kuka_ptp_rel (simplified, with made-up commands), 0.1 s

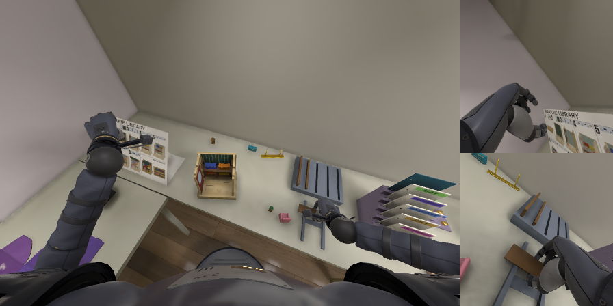R joints 3 74 -62 117 -10 -56 108, 335 -378 20, 2 -2 -100, 92 -39 3, 20, tips 15 22 124, 15 70 125, 6 44 69, -10 40 61, -21 40 55. L joints 2 36 -1 132 -19 -70 49, 529 397 351, 61 35 -71, -61 -35 -71, 28, tips 14 -18 124, 15 -76 126, 6 -44 74, -10 -40 66, -21 -39 60. Torso joints 799. Base. Head 0 52. Camera 125 0 724, 62 0 -79, 0 -100 0

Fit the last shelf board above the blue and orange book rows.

R: PTP_REL {A1 0.02, A2 0.14, A3 0.06, A4 0.41, A5 0.15, A6 -0.29, A7 -0.10}
R: GRIP(5.1)
R: SET_middle({middle_x 0.0, middle_y 0.0, middle_z -1.0})
R: SET_little({little_x -0.7, little_y -0.2, little_z -1.6})
L: GRIP(27.3)
